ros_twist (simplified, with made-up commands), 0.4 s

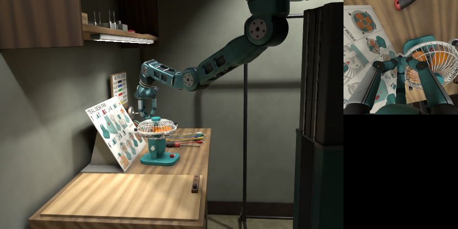R 510 -459 186, 0 0 -100, -47 88 0, 0, tips 0 -8 154, 7 4 154, -8 4 154. Base. Camera 383 1102 495, 1 -98 -19, -100 0 -3

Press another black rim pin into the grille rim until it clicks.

twist: {linear: {x: 0.000, y: -0.001, z: -0.018}, angular: {x: 0.00, y: 0.00, z: 0.02}}
gripper: {position: 0.000}
thumb: {thumb_x: 0.000, thumb_y: 0.007, thumb_z: -0.003}
index: {index_x: -0.011, index_y: -0.006, index_z: -0.007}
middle: {middle_x: 0.007, middle_y: -0.005, middle_z: -0.006}
cmd_vel: {linear: {x: 0.000, y: 0.000}, angular: {z: 0.000}}
